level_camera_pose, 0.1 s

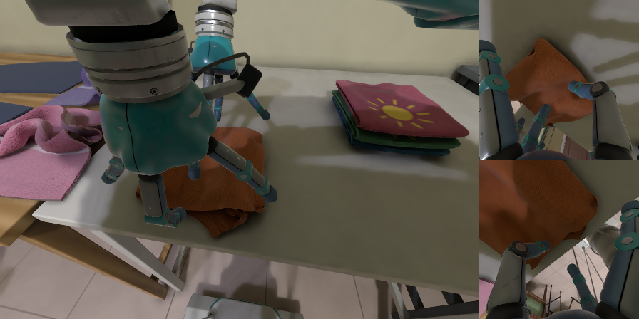R -62 176 121, -1 100 0, -14 0 -99, 41, tips 0 -27 123, 95 0 109, 0 27 123, -92 0 112. L -49 188 292, -7 92 -38, 10 39 92, 40, tips 0 27 123, 97 0 108, 0 -27 124, -97 0 108. Base. Head 9 46. Camera 243, 0 72 70, 100 0 0
R485544280499600500486500401041t500500500i500500500m500500500r500500500 L488547323493592462510539592040t500500500i500500500m500500500r500500500 B500500500 E500500

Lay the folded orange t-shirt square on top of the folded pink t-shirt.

R489542282499600500488500401040m500499500r498500498 L485546324495594465506535593040i499500500
